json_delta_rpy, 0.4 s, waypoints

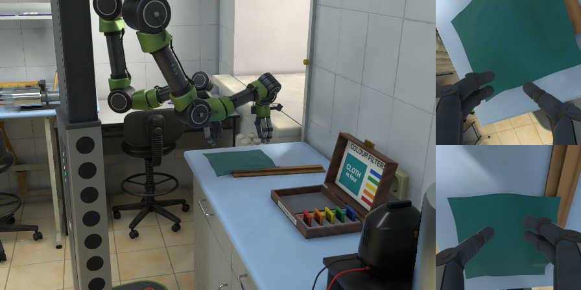R 598 -72 108, 5 -5 -100, -11 -99 4, 40, tips 0 -29 146, 12 28 147, -12 28 147. L 410 -24 107, 38 7 -92, -63 -71 -31, 39, tips 0 29 145, 12 -28 146, -12 -27 146. Base. Camera -377 -1771 759, 39 86 -33, 91 -41 1

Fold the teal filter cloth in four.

{"right": {"position": {"x": 6.2, "y": 9.6, "z": -15.4}, "rotation": {"roll": 1.5, "pitch": 2.9, "yaw": -5.1}, "grip": 0.32, "thumb": {"thumb_x": 0.0, "thumb_y": -0.3, "thumb_z": 0.0}, "index": {"index_x": 0.0, "index_y": 0.5, "index_z": -0.5}, "middle": {"middle_x": 0.0, "middle_y": 0.5, "middle_z": -0.5}}, "left": {"position": {"x": 1.6, "y": -0.2, "z": -7.9}, "rotation": {"roll": -3.7, "pitch": 18.8, "yaw": 27.8}, "thumb": {"thumb_x": 0.0, "thumb_y": 0.2, "thumb_z": 0.0}, "index": {"index_x": 0.0, "index_y": -0.3, "index_z": 0.1}, "middle": {"middle_x": 0.0, "middle_y": -0.3, "middle_z": 0.1}}}
